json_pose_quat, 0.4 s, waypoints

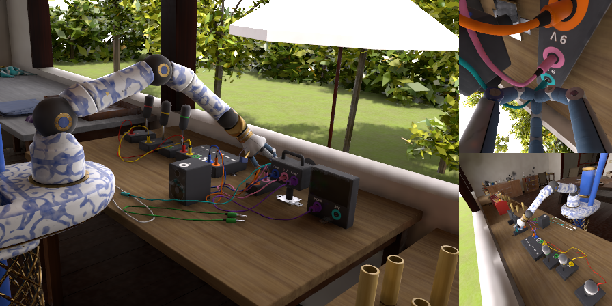R 776 -183 836, 50 -52 -69, 43 84 -33, 0, tips 0 -9 134, 5 3 131, -8 6 135. Base. Camera -425 -1163 1376, 67 68 -31, 72 -69 5
{"arm": {"position": [0.776, -0.183, 0.836], "rotation": [0.315, 0.153, 0.907, -0.235], "gripper": 0.000, "thumb": [0.000, -0.009, 0.134], "index": [0.005, 0.003, 0.131], "middle": [-0.008, 0.006, 0.135]}, "base": [0.000, 0.000, 0.000]}

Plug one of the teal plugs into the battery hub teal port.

{"arm": {"position": [0.777, -0.184, 0.831], "thumb": [0.000, -0.001, 0.128], "index": [-0.001, -0.001, 0.127], "middle": [0.002, -0.002, 0.126]}}
